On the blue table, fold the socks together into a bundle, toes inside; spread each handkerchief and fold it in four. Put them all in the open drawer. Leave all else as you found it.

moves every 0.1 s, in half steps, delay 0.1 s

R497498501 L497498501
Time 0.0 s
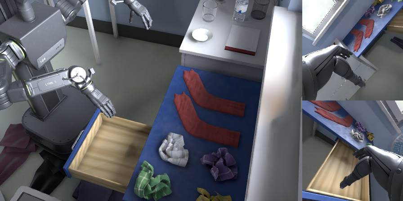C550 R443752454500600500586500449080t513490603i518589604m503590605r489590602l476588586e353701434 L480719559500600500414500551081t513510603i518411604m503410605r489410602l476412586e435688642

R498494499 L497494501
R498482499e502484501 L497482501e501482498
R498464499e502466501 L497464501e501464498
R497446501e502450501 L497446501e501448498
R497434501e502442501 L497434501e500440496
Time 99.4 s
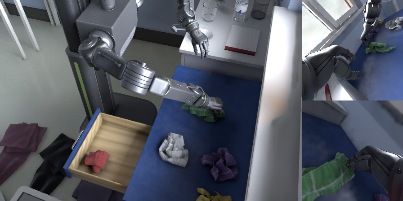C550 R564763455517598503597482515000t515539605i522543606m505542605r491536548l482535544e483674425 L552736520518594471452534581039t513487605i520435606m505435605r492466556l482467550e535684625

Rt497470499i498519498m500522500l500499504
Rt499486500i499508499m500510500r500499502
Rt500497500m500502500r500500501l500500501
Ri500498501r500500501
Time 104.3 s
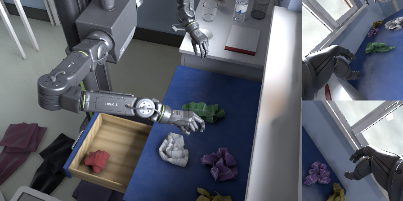C550 R530716398549585478587451502036t513515604i520563605m505564605r492534555l482533550e417674411 L552736519518594471452534581039t513487605i520435606m505435605r492466556l482467550e535684625

R497570517520490503500e495594485
R514574542521484504500e515588483
R529570560521478504500e530580486
R538562572518474504500e542570486
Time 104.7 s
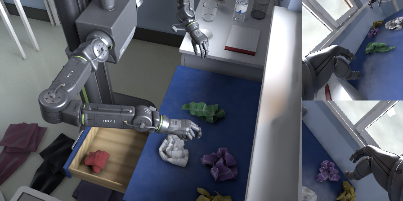C550 R530728401549587490587451502036t513515604i520563605m505564605r492534555l482533550e414689409 L552736519518594471452534581039t513487605i520435606m505435605r492466556l482467550e535684625

R543550578514470504500e550554488 Le499498497
R542536580510470504500e552540488
R540524576506470501500e553526490
R534516570503474502500e549518493
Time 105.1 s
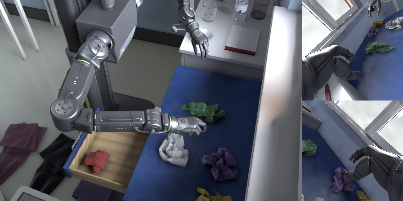C550 R537736413547588505587453512036t513515604i520563605m505564605r492534555l482533550e422699407 L552736519518594471452534581039t513487605i520435606m505435605r492466556l482467550e535683624

R527510559502478501500e541510495 L497498501
R521506546500482500500e531504496
R513502532500488500500
R507500519
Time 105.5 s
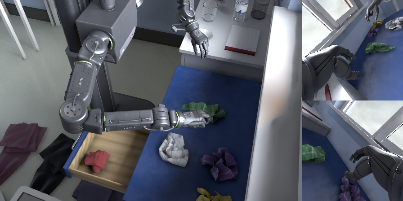C550 R542738423546588512585453522036t513515604i520563605m505564605r492534555l482533550e429701406 L552736519518594471452534581039t513487605i520435606m505435605r492466556l482467550e535683624

hold
hold
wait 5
R498498503
hold
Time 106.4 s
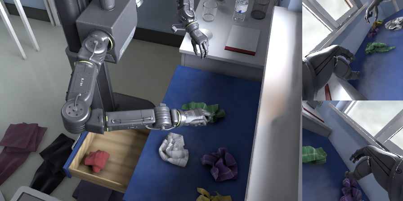C550 R543738424545588513585453524036t513515604i520563605m505564605r492534555l482533550e430701406 L552735519518594471452534581039t513487605i520435606m505435605r492466556l482467550e535683624

hold
hold
L491506485502496501500t500496500i500504500m500503500
L480512464505492503500t500495500i500505500m500505500
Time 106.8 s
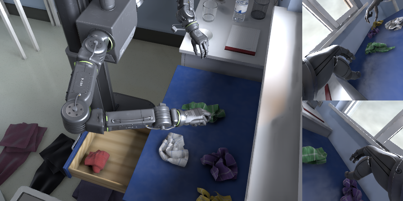C550 R543738424545588513585453524036t513515604i520563605m505564605r492534555l482533550e430701406 L552736519518594471452534581039t513487605i520435606m505435605r492466556l482467550e535683624

L468524438510486506500t500495500i500505500
L459532421512482507500t500499500i500501500m501500500
L454540411514478508500t501487497i500507498m500505498r500500498l500500499e557504354
L453544408514476511500t500498500i500502500m500502500r500500499e547508343
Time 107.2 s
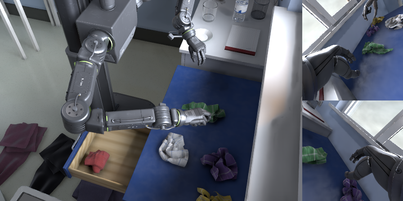C550 R543738424545588512585453524036t513515604i520563605m505564605r492534555l482533550e430701406 L547740509516596477445528579031t513482605i520439606m505439605r492466556l482467550e541684612

L454548406514476511500t501489498i500507499m500506499e534512338
L456550407513476513500t502478492i499512497m500511497r500500498l501499498e519520340
L458554408515474514500t500504501i500498501m500499501r500500501l501500501
L461558410514474516500t499510502i500494501e493522350
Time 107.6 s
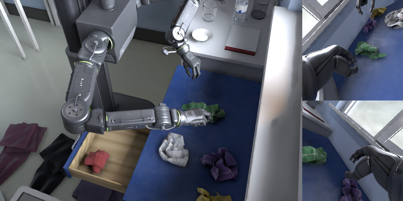C550 R543738424545588513585453523036t513515604i520563605m505564605r492534555l482533550e430701406 L540748494512599488433517572004t514465601i519450603m505448603r492466554l482467549e548686587

L464562414514472516500l500500501e484516358
L467562421512472515500e475520369
L473554437510476513500
L480540452507482511500
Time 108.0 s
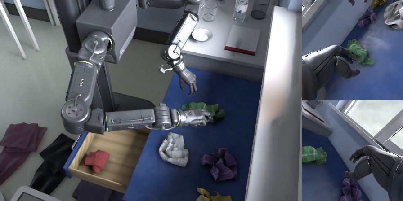C550 R543738424545588513585453523036t513515604i520563605m505564605r492534555l482533550e430701406 L534759480504600497421505561026t513480604i520441605m505441605r492466556l482467550e546689563

L488522474
L495510490
hold
L499500502500500500500
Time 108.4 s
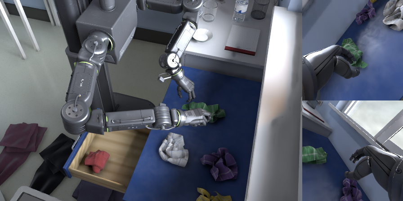C550 R543738424545588513585453524036t513515604i520563605m505564605r492534555l482533550e430701406 L532763475500600500417500556026t513480604i520441605m505441605r492466556l482467550e543693554

hold
hold
L498502499500494500500e493496484
L497504493500486500500e490494475
L496512488500476500500
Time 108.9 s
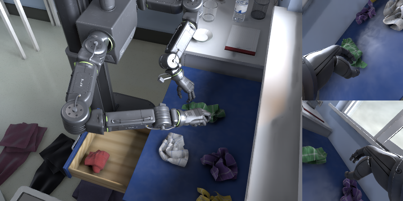C550 R543738424545588513585453523036t513515604i520563605m505564605r492534555l482533550e430701406 L532763475500600500416500555026t513480604i520441605m505441605r492466556l482467550e543693554

L495518485498470499500e485528463
L495532485498472499500e486554470
L496538488500478500500e488562478
L495538492e489556484
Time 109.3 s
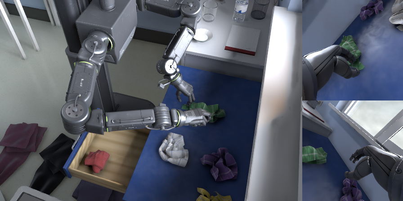C550 R543738424545588513585453523036t513515604i520563605m505564605r492534555l482533550e430701406 L532767473500600500409500542026t513480604i520441605m505441605r492466556l482467550e541696548

L497532498e493544493
L499518502499498497500
L499508502
hold
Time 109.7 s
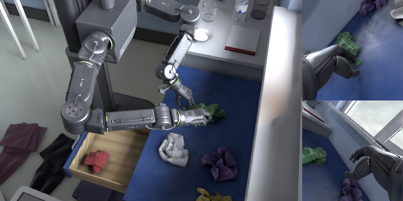C550 R543738424545588513585453523036t513515604i520563605m505564605r492534555l482533550e430701406 L531772472500600500408500538026t513480604i520441605m505441605r492466556l482467550e540703547

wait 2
L499500502
L498502503
L498504503
L499504502
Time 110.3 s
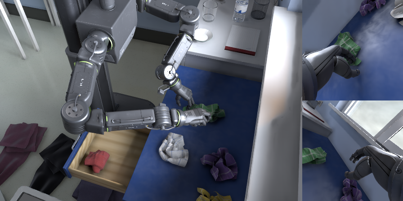C550 R543738424545588513585453523036t513515604i520563605m505564605r492534555l482533550e430701406 L531772472501600500408501538027t513480604i520441605m505441605r492466556l482467550e540704547

L499504502
L499504502
L499504502
hold
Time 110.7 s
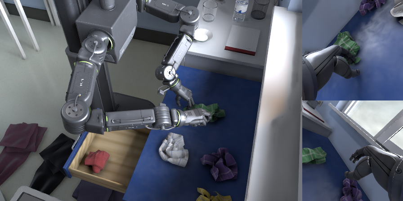C550 R543738424545588513585453523036t513515604i520563605m505564605r492534555l482533550e430701406 L531773472501600500408501538026t513480604i520441605m505441605r492466556l482467550e539705546

hold
Li501500500
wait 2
Lt500495500i500504500m500505500
hold
L501502503i500504500m500505500
Lt500496500i500504500m500505500
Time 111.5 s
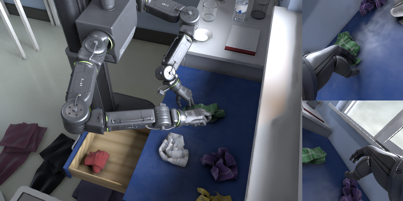C550 R543738424545588513585453523036t513515604i520563605m505564605r492534555l482533550e430701406 L531773472501600500407501538019t513476604i520445605m505445605r492466556l482467550e539705546

Lt500496500i500504500m500505500
L499502502m500505500
Lt500496500i500504500m500505500
Lt500496500m500505500
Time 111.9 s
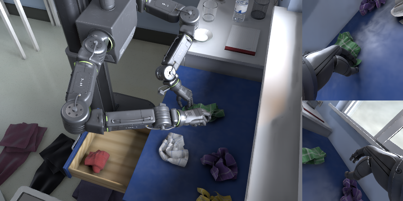C550 R543738424545588513585453524036t513515604i520563605m505564605r492534555l482533550e430701406 L531773472501600500408501538010t513473604i520449605m505451605r492466556l482467550e539705547

Lt500496500i500503500m500504500
Lt500496500i500503501m500504500
Lt500496500i500503501m500504500
Lt500495500i500503500m500504500
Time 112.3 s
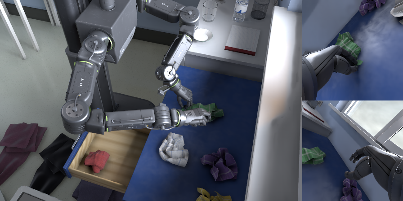C550 R543738424545588513585453523036t513515604i520563605m505564605r492534555l482533550e430701406 L531773472501600500408501538001t513468604i520454605m505456605r492466556l482467550e539705546

Lt500495500i500505500m500505500
Lt500494500m500505500
Lt500492499i500505499m500505500
Lt501487496i499505498m499505498
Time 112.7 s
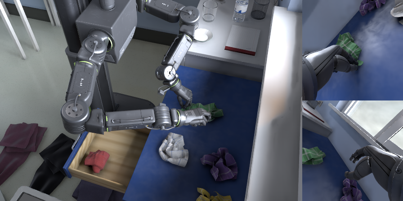C550 R542738424545588513585453523036t513515604i520563605m505564605r492534555l482533550e430701406 L531773472501600500408501538000t512467606i520457606m505460606r492466556l482467550e539705546

Lt504469486i495514494m498513492r500500498l500500499
Lt507454470i492521488m496520485l500500498
Lt508453465i491521486m496521483r500500497
Li491519488l501500498
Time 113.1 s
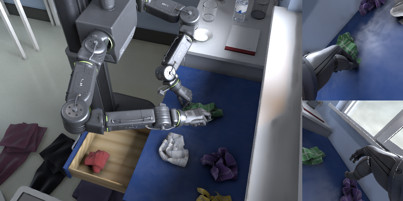C550 R543738424545588513585453523036t513515604i520563605m505564605r492534555l482533550e430701406 L531773472501600500408500538000t513459604i520463604m505462605r492466554l482467548e539705546

L502502501t508458467m496522483r500500498l501499498
Lr500500498
L503504502i491520487r500500498l500500498
L503504502r500500498l500500498
L503502502r500500498
Lr500500498l500500498
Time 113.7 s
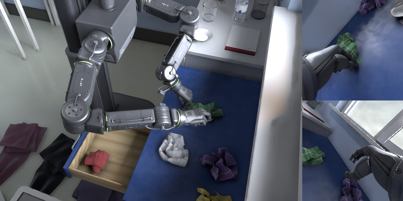C550 R542738424545588513585453523036t513515604i520563605m505564605r492534555l482533550e430701406 L532773471501600500408500538000t513457603i520462604m505462605r492466550l482466545e539705546

L502502501r500499498
L502504501l500499499
Ll500499499
L502502501r499499499
Ll500499499
hold
Lr500499499
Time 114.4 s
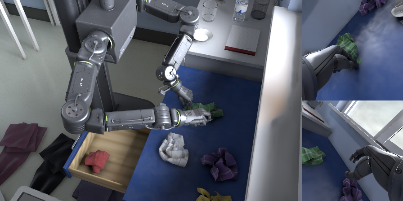C550 R542738424545588513585453524036t513515604i520563605m505564605r492534555l482533550e430701406 L532773471501600500408500538000t513456603i520462604m505462605r492465548l482465543e539705546

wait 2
L499496502
L499488502498504499500
L499476502498506496500m496522482
L500464504498508496500
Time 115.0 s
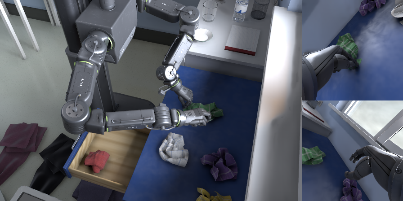C550 R543738424545588513585453523036t513515604i520563605m505564605r492534555l482533550e430701406 L532772471501600500408501539000t513455603i520462604m505462606r492464547l482465542e540705547

L498458503498510496500
L498458503498510496500e506466506
L499466502498508496500e503462502
L499474502498506496500t508462469e501462498
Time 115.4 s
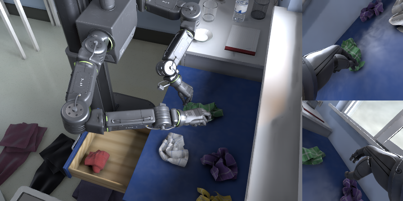C550 R543738424545588513585453524036t513515604i520563605m505564605r492534555l482533550e430701406 L532766471503600498410503544000t513450600i520462604m504471599r492464547l482465542e541701548

L499484502t500517506i500496502m502484509r500500502l500501502e499474494
Lr500501504l501502504e499484497
Lr500502506l501502505
Lt499513505m501488506l501501504
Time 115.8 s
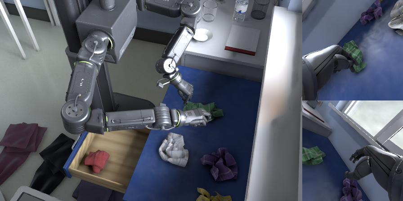C550 R543738424545588513585453523036t513515604i520563605m505564605r492534555l482533550e430701406 L532763471504600498411505546000t513449599i520458605m504471599r492465550l482466545e541696548

Lt499512505i500501499m500488505
Lr500500501l500500501
Lt499512506i501500498m500488505
Lt498513506m499489505
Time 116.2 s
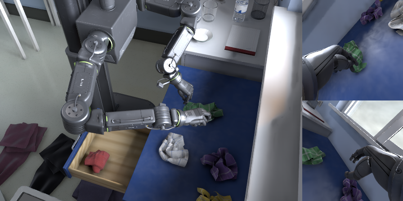C550 R543738424545588513585453524036t513515604i520563605m505564605r492534555l482533550e430701406 L532763471504600498411505546000t513449599i520460604m504469599r492466553l482467548e541695548

hold
Lt498512504i501497500m499493503
Lr500500501l500500501
Lt498510503i501498501
Lt498509503m500496502
Lr500500499l500500499
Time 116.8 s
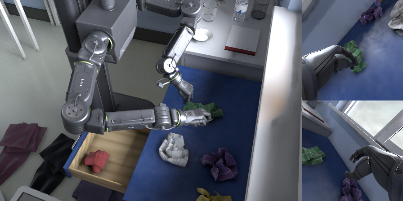C550 R543738424545588513585453523036t513515604i520563605m505564605r492534555l482533550e430701406 L532763471504600498411505546000t513452602i521460603m504463601r492466554l482467549e541695548

Lt498510503r500500499
Li501498500m499495502
Lt497510503l501500500
Lt497509503m499496502r500500501
Lt497508503i501499501r499500500
Lt497507502m500497502r500500499l500500499
Li501499501
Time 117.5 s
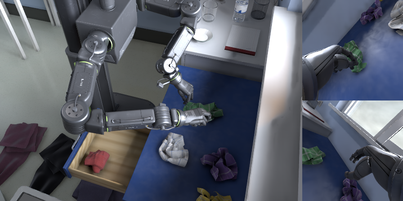C550 R543738424545588513585453523036t513515604i520563605m505564605r492534555l482533550e430701406 L532763471504600498411505546000t513453602i522459603m503462600r491466554l482467548e541695548

Lt497508502m500496502
hold
Lt497508503l500500501
Lt497506502i501500500m500497502l500499500
Lt497508503i502496501m499498501
Lt497514504i503488503m499491503r500501503l501500500
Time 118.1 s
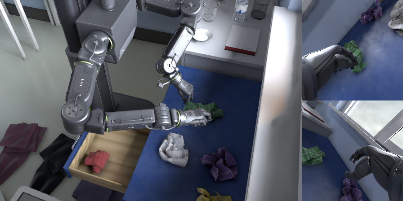C550 R543738424545588513585453523036t513515604i520563605m505564605r492534555l482533550e430701406 L532763471504600498411505546000t513454602i522460603m504462601r492466552l482467548e541695548

Lt495530505i503471504m499475506r500502519l502504510
Lt494544502i499460501m499458506r497479545l500496532
Lt499543499i496468499m499461502r497453547l496469543
Lt502529497i496479497m500469498r497447530l493444529
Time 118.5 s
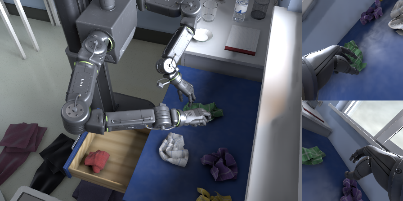C550 R543738424545588513585453523036t513515604i520563605m505564605r492534555l482533550e430701406 L532763471504600498411505546043t508486607i525427607m502433607r491462585l483470568e541695548

Lt503518495i496491498r500463508l494452510
Lt502509497i497496499r501485499l498475497
Lt501505499i497499500r501491499l500492496
Lt501495501i498505500m501504500r500499499l500501500
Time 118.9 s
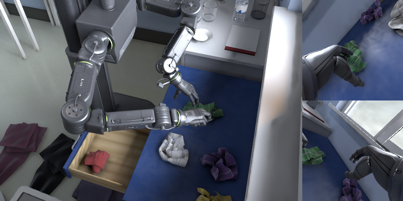C550 R543738424545588513585453523036t513515604i520563605m505564605r492534555l482533550e430701406 L532763471504600498411505546081t511509603i520413604m502410604r489415603l477417588e541695548

L499498502500506500500t500488502i499511501m501510501r500507499l500506503
L500496500500514500500t501484501i499515501m501514501r500510499l500510503e503486507
L503496499502522501500t501487500i499514500m500513500r500511500l500512502
L504496498503530502500t501489500i500512500m500512500r500512500l500511501
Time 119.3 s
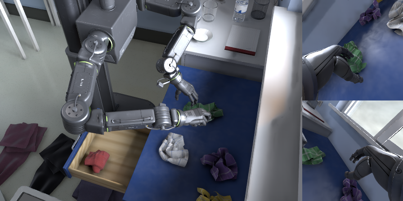C550 R543738424545588513585453523036t513515604i520563605m505564605r492534555l482533550e430701406 L532763471504600498413505549061t512497605i518425605m503421605r490421602l477425592e541695548

L504496498502534504500t500488500i500511500m500512500r500512500l500505500
L504496498502538504500t500492500i500505500m500512500r500512500l500504500
L504496498501538503500i500504500m500505500r500505500l500503500e508486521
L504496498501538503500t500497500i500502500m500505500r500504500
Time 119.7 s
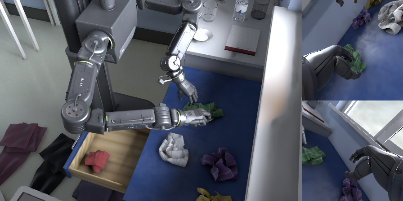C550 R543738424545588513585453523036t513515604i520563605m505564605r492534555l482533550e430700406 L533763470502600499424502565037t513485605i518437605m503435605r490435602l477434592e542693551

L501496498502538501500t500497500i500503500m500500499r500502500
L501496498502538501500t499500500i500501500m500501500
L501498498502538501500t500496500i500502500m500501500
L501498498501538503500t501489498i500506499m500504500
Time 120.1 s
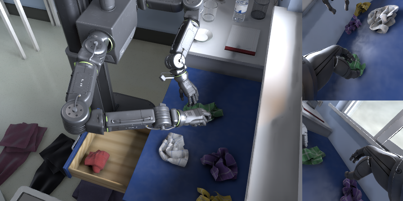C550 R543738424545588513585453523036t513515604i520563605m505564605r492534555l482533550e430701406 L533763470501600500440501580033t512483605i518439605m503437605r490438602l477436592e544690555

L501498498499538502500t500499500i500501500m500500501
L501498498499538502500t500503500i500498500m500501500
L499500497500538500500e502488508
L499502497500538500500
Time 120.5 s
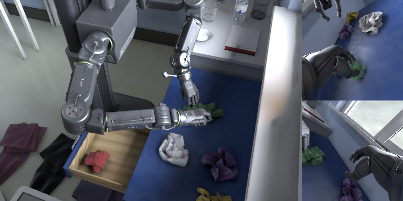C550 R543738424545588513585453523036t513515604i520563605m505564605r492534555l482533550e430701406 L534763469500600500459500591029t513481604i518440605m503438605r490438602l477436592e544690557

L499504497500538500500t500501500
L498506499500538500500
L498508499500538500500
L498512499498536499500e502516504
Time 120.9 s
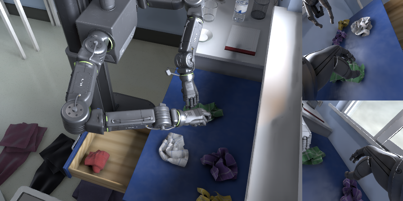C550 R543738424545588513585453523036t513515604i520563605m505564605r492534555l482533550e430701406 L534764468500600501480499598031t513483604i518439605m503439605r490438602l477436592e544688558

L498522499498532499500e504538505
L498536499498524499500e504548505
L499538502500514500500
L499534502
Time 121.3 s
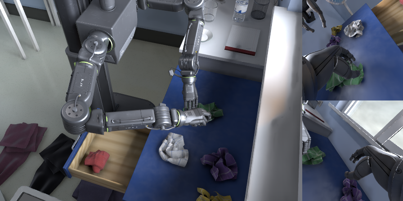C550 R543738424545588513585453524036t513515604i520563605m505564605r492534555l482533550e430701406 L534768468501600500497500600031t513483604i518439605m503439605r490438602l477436592e545692558

L498522503
hold
hold
L499500502
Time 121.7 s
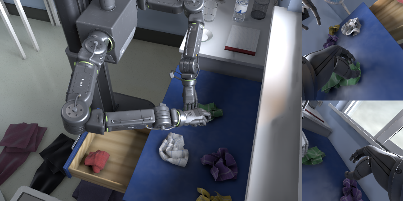C550 R543738424545588513585453523036t513515604i520563605m505564605r492534555l482533550e430701406 L533771468501600500498500600031t513483604i518439605m503439605r490438602l477436592e545696558

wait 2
L495502504499502502500
L491504506
hold
L494502506
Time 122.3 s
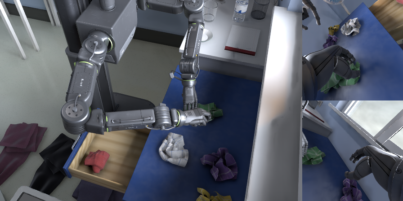C550 R543738424545588513585453523036t513515604i520563605m505564605r492534555l482533550e430701406 L533772468500600500499500600031t513483604i518439605m503439605r490438602l477436592e545696558

L498500503
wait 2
L499500502
L499502502
hold
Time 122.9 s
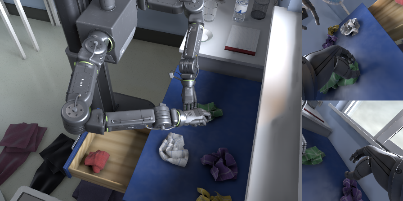C550 R543738424545588513585453523036t513515604i520563605m505564605r492534555l482533550e430701406 L533772468500600500499500600031t513483604i518439605m503439605r490438602l477436592e545696558

L499504502
L498504503
L498506503m500499500
hold
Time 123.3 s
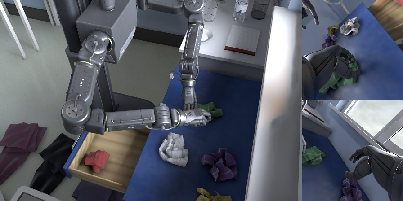C550 R543738424545588513585453523036t513515604i520563605m505564605r492534555l482533550e430701406 L533773468500600500499500600031t513483604i518439605m503439605r490438602l477436592e545697558

Lm500499501
hold
L499504502
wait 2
Lt500496500i500504500m500504500r500505500l500504500
L498504503
Li500504500r500505500l500504500
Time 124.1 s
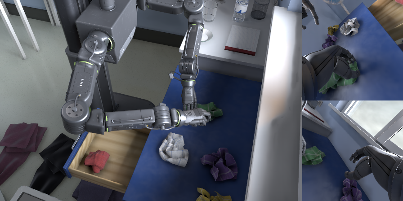C550 R542738424545588513585453523036t513515604i520563605m505564605r492534555l482533550e430701406 L533773468500600500499500600030t512483604i518439605m503440605r490439602l477437592e545697558

L500502504t500496500i500504500m500504500r500505500l500504500
Li500504500r500505500l500505500
Lt501496500i500505500m500504501r500505500l500505500
L499504502t500496500i500505500m500504501r500505500l500505500
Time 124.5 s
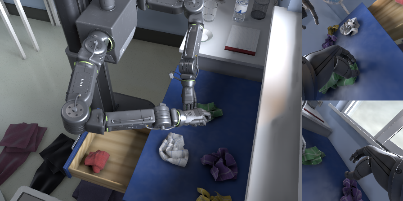C550 R543738424545588513585453523036t513515604i520563605m505564605r492534555l482533550e430701406 L533773469500600500499500600022t512480604i518444605m503445605r490445602l477442592e545697558

Lt500495500i500505500m500504500r500505500l500506500
Lt500495500i500505500m500504500r500506500l500506500
L498502503t500495500i500505500m500504500r500506500l500506500
Lt501494500i500505500m500504500r500506500l500506500
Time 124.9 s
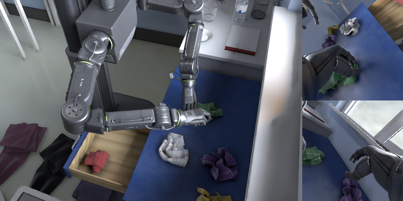C550 R542738424545588513585453524036t513515604i520563605m505564605r492534555l482533550e430701406 L533773469500600500499500600014t512477605i518450605m503449605r490451603l477449592e545697558

L499504502t501494500i500505500m500504500r500506499l500506500
Lt501493500i500505500m500504501r500506499l500506500
Lt501492499i500506499m500505500r500506500l501506500
L499504502t501491499i500506498m500505500r500504500
